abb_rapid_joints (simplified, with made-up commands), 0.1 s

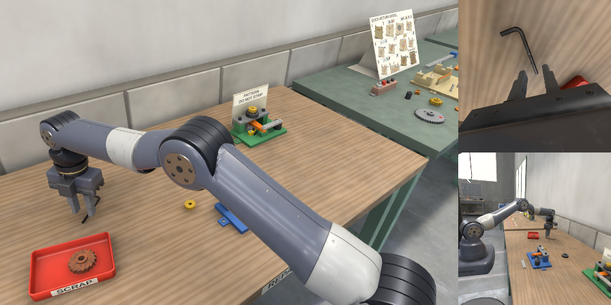R joints -25 72 26 2 83 -108, 657 290 34, -3 3 -100, -74 -67 0, 31. Torso joints 484. Base. Camera 13 365 641, 63 -51 -59, -60 -80 5
MoveAbsJ [-25.0,71.7,25.9,2.5,83.3,-107.5], v10, fine, tool0;
g_MoveTo 30.9;
Set_torso [484.0];
Set_base [0.0,0.0,0.0];

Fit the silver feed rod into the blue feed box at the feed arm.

MoveAbsJ [-24.5,65.9,29.1,2.5,85.7,-104.5], v300, fine, tool0;
Set_base [-0.3,0.1,0.0];
